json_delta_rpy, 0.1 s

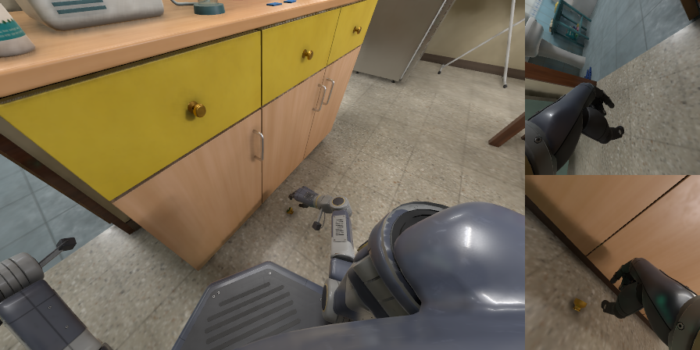R 463 -329 155, 38 0 -92, 76 57 31, 25, tips 15 19 124, 15 74 125, 7 44 75, -10 40 66, -22 39 60. L 320 508 326, -29 17 -94, -50 -87 0, 26, tips 15 -18 125, 15 -75 125, 6 -43 74, -10 -40 66, -22 -39 59. Base. Head -20 50. Camera 104 -26 882, 60 -22 -77, -34 -94 0

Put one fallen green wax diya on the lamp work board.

{"right": {"position": {"x": 2.1, "y": 0.2, "z": -16.0}, "rotation": {"roll": -0.1, "pitch": -0.5, "yaw": 0.2}}}
